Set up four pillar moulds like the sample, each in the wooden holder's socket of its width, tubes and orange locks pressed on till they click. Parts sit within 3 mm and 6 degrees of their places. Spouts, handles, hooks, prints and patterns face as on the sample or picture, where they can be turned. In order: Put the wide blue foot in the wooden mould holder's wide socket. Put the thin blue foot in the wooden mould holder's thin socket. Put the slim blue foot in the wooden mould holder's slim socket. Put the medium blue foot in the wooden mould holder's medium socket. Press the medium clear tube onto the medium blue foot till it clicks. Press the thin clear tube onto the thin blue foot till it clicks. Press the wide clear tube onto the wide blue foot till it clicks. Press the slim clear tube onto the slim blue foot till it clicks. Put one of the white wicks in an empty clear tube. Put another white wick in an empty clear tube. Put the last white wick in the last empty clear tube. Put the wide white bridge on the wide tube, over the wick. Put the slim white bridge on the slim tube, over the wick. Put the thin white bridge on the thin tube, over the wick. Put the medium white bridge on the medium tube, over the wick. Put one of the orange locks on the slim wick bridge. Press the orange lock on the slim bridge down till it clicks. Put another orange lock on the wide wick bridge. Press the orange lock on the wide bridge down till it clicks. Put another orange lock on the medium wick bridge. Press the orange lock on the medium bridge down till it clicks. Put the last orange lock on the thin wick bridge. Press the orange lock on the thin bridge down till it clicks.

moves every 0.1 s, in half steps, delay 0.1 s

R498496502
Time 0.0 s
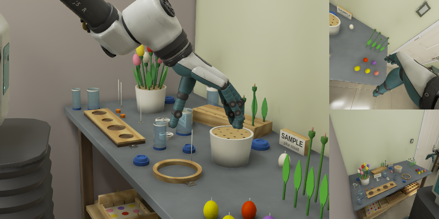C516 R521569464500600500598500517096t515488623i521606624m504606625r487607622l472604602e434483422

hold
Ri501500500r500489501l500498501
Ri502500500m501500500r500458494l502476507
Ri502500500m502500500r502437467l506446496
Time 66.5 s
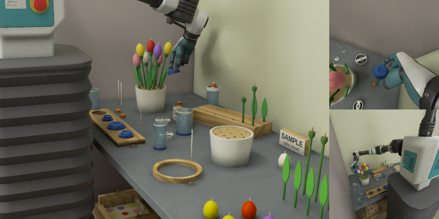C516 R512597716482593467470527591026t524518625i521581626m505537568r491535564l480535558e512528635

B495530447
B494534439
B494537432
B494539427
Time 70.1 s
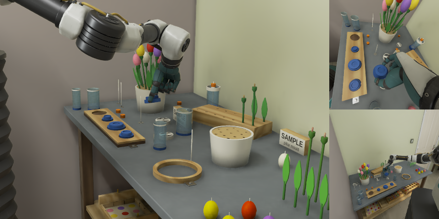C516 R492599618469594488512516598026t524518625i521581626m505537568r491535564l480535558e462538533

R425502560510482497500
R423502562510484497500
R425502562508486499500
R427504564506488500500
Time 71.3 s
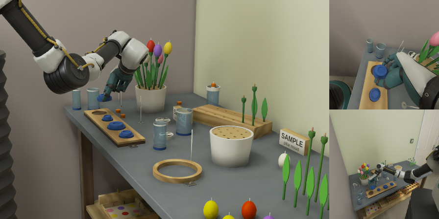C516 R449611659457590492486502599026t524518625i521581626m505537568r491535564l480535558e434570569

R476528524501496508500
R489516507
hold
hold
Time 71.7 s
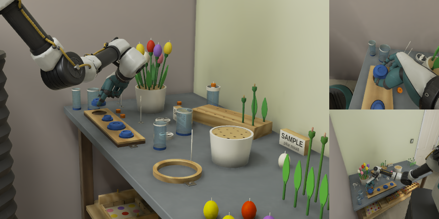C516 R444616663453588492483500599026t524518625i521581626m505537568r491535564l480535558e429570577

hold
R498496500
hold
hold
hold
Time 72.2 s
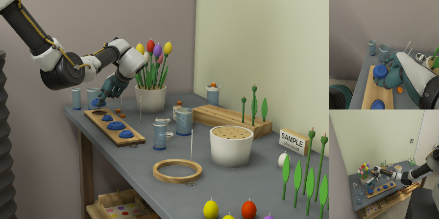C516 R444616663453588492483500599026t524518625i521581626m505537568r491535564l480535558e429570577

hold
hold
R500496498
hold
R500496498
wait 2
R498506496502498498500
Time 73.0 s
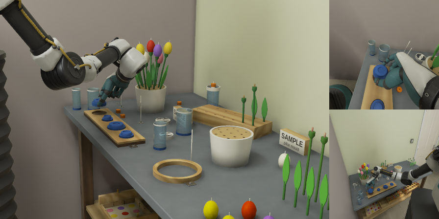C516 R445616663453588492483500599026t524518625i521581626m505537568r491535564l480535558e430570577

R499516492506498495500
R497524494
R498526498
R498524500
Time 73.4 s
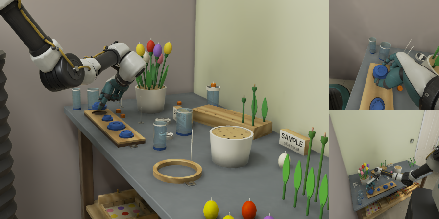C516 R445620662455589494482498598026t524518625i521581626m505537568r491535564l480535558e429571576

R498516500
R496506500
Rt499506499
Rt497505500
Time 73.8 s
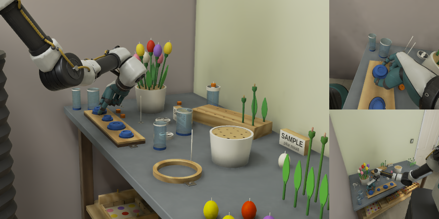C516 R445624662455589494482498598026t525518625i521581626m505537568r491535564l480535558e429570577

Rt496505500
Rt497493500i500505500
Rt498487499i500507500
Rt499487499i500507500
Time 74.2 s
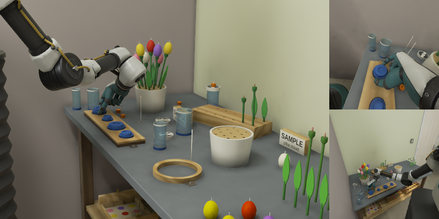C516 R445623663455589494482498598029t524517625i521583626m505537568r491535564l480535558e428570577

Rt500487499i500503500
Ri500499500
Ri500496500
Rt499500501i500494500
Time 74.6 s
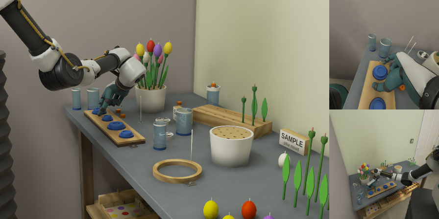C516 R445624663455589494482498598044t525504624i522588626m505537568r491535564l480535558e428570577

Rt500505502i500493500
Rt502507502i499494500
Rt502510501
Rt502511500i499501500
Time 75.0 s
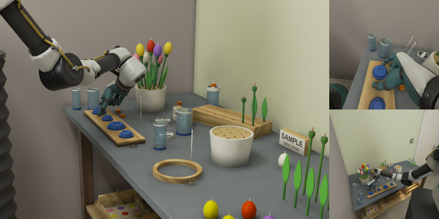C516 R445624662455589494482498598038t526506625i522581626m505537568r491535564l480535558e428570577

hold
Rt498504500i500505500
R496500498i501507500
R496492498
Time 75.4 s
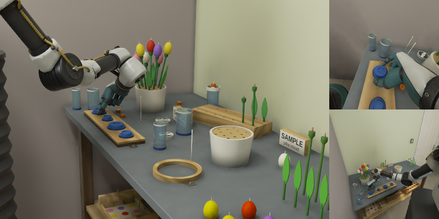C516 R445624662455589495482497598029t527516625i521583626m505537568r491535564l480535558e428570577

R496480500t497501500
R498464500t499501500i500499500
R498458498i499498500
R498472498t501500500
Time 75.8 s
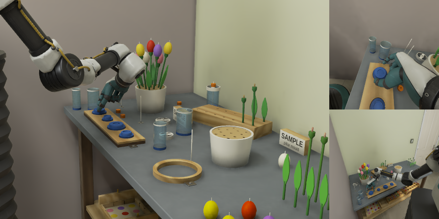C516 R445619663455589494482498598030t525517625i522587626m505537568r491535564l480535558e429571576

R498488498
hold
hold
R494474505500498496500t489493499i503498499m500502519r500505502l500502501
R489448513501496490500m501537554
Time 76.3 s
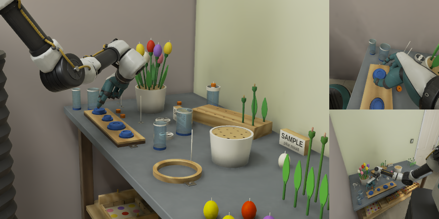C516 R445617662455589494482498598030t526517625i521586626m505537568r491535564l480535558e429570575

R484428525503494484500m501539550
R479424532504490480500m501537530l500501500
R475436540504488476500m501520507r499501500l500501500
R470456546506486472500m500511503l500501500
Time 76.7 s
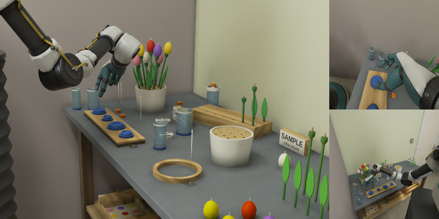C516 R443605667465593494478498597053t515510624i524584625m506573622r491539566l479537559e427570579

R468478550509484469500l500501500
R468490552509482467500l500501500
R468500550509482469500
R472506544510486473500
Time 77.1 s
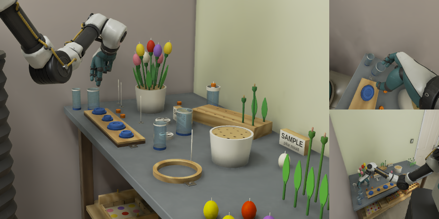C516 R438599678487599496466499594059t515510624i524584625m506584625r490540566l479538559e416570591

R477514532508488479500
R484520521505492484500
R493514509
R496504502502500498500
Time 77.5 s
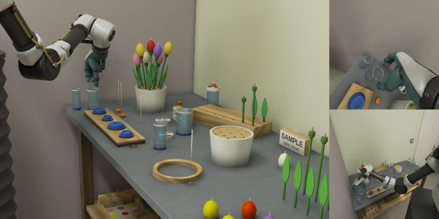C516 R434603686503600501458500591059t515510624i524584625m506584625r490540566l479539559e408569596

hold
hold
hold
R496514498
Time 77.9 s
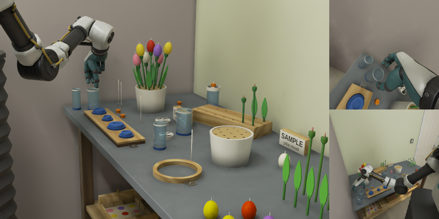C516 R434603686504600502458500591059t515510624i524584625m506584625r490540566l479539559e407569596

R496534500
R498548500
R498548500
R498540498
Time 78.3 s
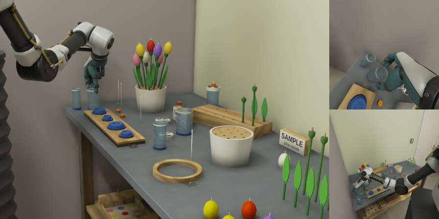C516 R434610686503600502458500591059t515510624i524584625m506584625r490540566l479539559e407569596

R498526498
R498510500
hold
hold
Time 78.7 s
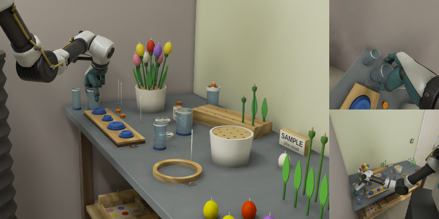C516 R434617686503600502458500591059t515510624i524584625m506584625r490540566l479539559e407570595

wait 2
Rt500507500i500493500m500494500
Rt500513500i500487500m500488500
Rt500512500i500488500m500488500
Rt501500500i499500500m500499500
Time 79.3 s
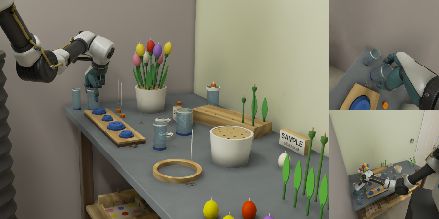C516 R434617686504600502458500591047t515516624i524577625m506578625r490540566l479539559e407570595

Rt501510498i499497499m500498498r500500499l500500499
Rt502527493i498489498m500491496r500500497l500500498
Rt503539487i498480496m500482494l501500497
Ri498480495r500500497
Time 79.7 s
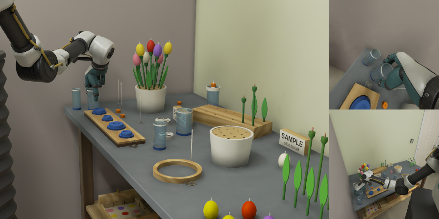C516 R434617686504600502458500591040t515520624i524575625m506575624r490540565l478539558e407570595

Rt504537486i498477494m499480493r500500497l501501497
Rt504538486m499480494
R498498498r500500497l500501498
Rt504537486i498479495m500482494r500501497l500500498
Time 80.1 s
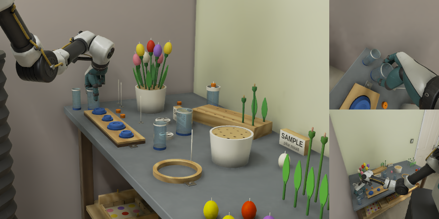C516 R434617686504600502458500591038t515521624i524574625m506573624r490540561l479540555e407570595

Rt504535487i498481495m500483494l500501498
Rt503533489i498482496m500484495r500501498l500501498
R496494498t503531490i498483496m500485495r500501498
R498478496m500486495l500501499
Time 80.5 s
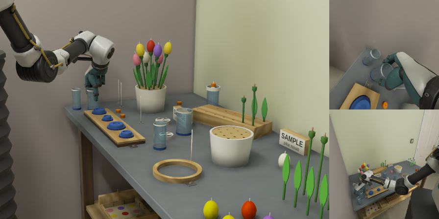C516 R434617686504600502458500591038t515521624i524574625m506573625r490541558l478541552e407570595

R501458492500496500500t503529491i498484496r500501499l500501499
R506444474500492500500m500486496r500501499
R514442455500486500500t502528492
R519450437500480500500
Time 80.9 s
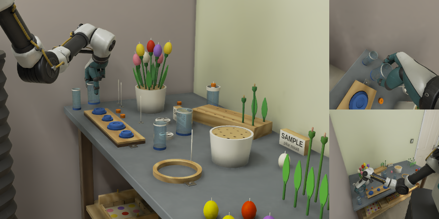C516 R435608683504600502454500589038t515521624i524574625m506573625r490542556l478542551e408570594

R524460430500478500500
R524480426500476500500
R524496432498478500500
R516512449498484502500
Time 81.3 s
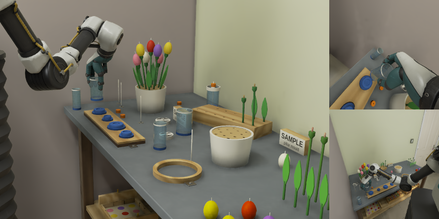C516 R440603668504600503441500580038t515520624i524574625m506573625r490542556l478542551e417573583

R508518471500490502500t503530491r499501499
R501514488
hold
hold
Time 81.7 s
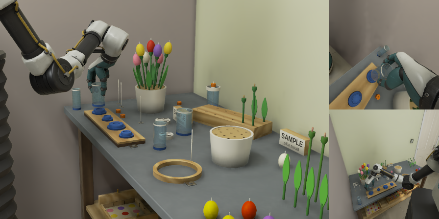C516 R442606663503600503436500577038t515520624i524574625m506573625r489543556l478542551e422574577

hold
hold
R500510498
R500522498
R498524498
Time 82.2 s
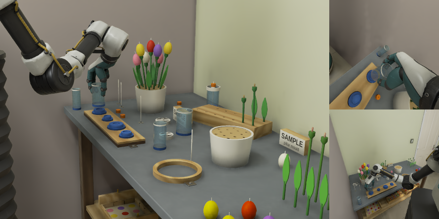C516 R442607663503600503436500577038t515520624i524574625m506573625r489543556l478542551e422574577

R498518498
R498510498
hold
hold
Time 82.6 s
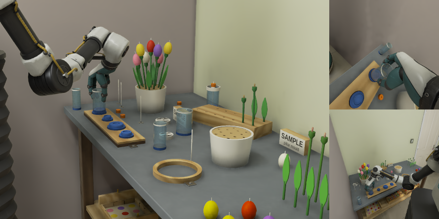C516 R443611662503600503436500577038t515520624i524574625m506573625r489543556l478542551e421574576

R496506498
R496514498
R496520496
R496528496t503531490m499486495
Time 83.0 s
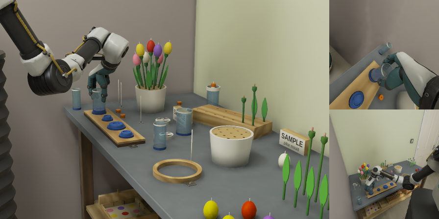C516 R443612663503600504436499577038t515520624i524574625m506573625r489543556l478542551e421574576

R494534496t504533489i498483496m499485495
R495540494t504535488i498483496m500485495
R497546494t505539487i498481496m500483495
R497550492t505540486
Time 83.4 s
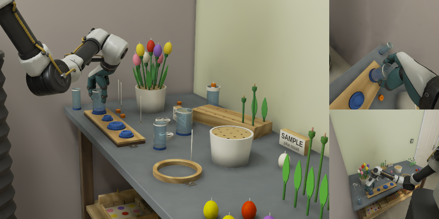C516 R442612663504600505436499577038t514520624i523573624m506572624r489543556l478542551e420575576

R495550492m500483495
hold
hold
R497530494
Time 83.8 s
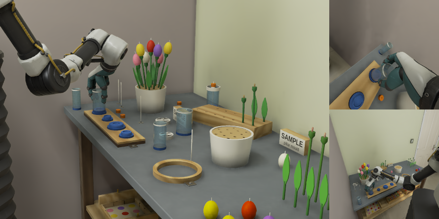C516 R442613663504600506436498577038t513520623i523573624m506572624r489543556l478542551e420575576

R498512496
R498502498
R498494498t506538486
R498492498t505537487i498482495m499483494
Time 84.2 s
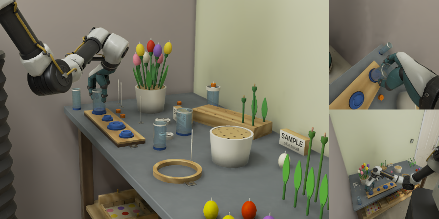C516 R443612663503600503436499577038t513520624i524573625m506573625r489543556l478542551e421574576

R498492500t504534489i498482496m499484495
Rt504533490i498483496
Rt503532490m500485495
R496494498t503531491i498484496m500486495
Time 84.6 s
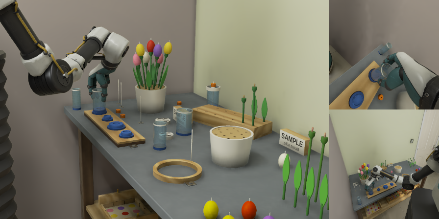C516 R443611663503600503436500577038t514520624i524574625m506573625r489543556l478542551e421574576

Rt503530491
hold
R498498500t502523495i499488498m500490497
R498500500t500508499i500496499m500496499
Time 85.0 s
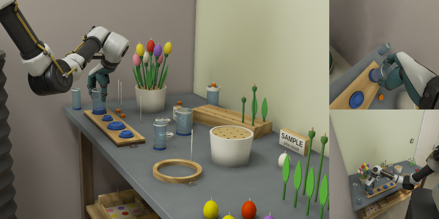C516 R442611662503600503436500577038t514520624i523574625m506573625r489543556l478542551e421574576

R498502500t500499500i500501500m500501500
Rt500497500i500504500m500503500
R498500498t500496499i500505500m500505500
Rt501491500i500509500m500510500r500498504l501498503
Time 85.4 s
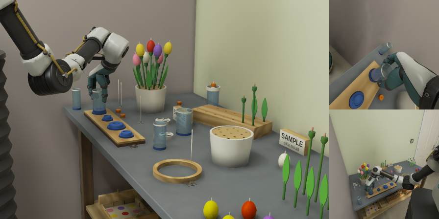C516 R443612663503600503436500577044t514517624i524576625m506576625r489543556l478542551e421574576

Rt501493500i500505500m500507500r500499504l500499503
Rt501497500m500503500r500498507l501498505
R498494500r500500504
R498486500t500501500r500500504l500500502
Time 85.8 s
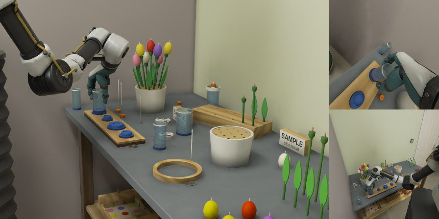C516 R443612662503600503436500577057t515511624i524583625m506583625r490541561l478540555e421574576

R498476500r500500502l500500502
R498458500r500500502l501499502
R498442500r500500502l501499503
R498440498
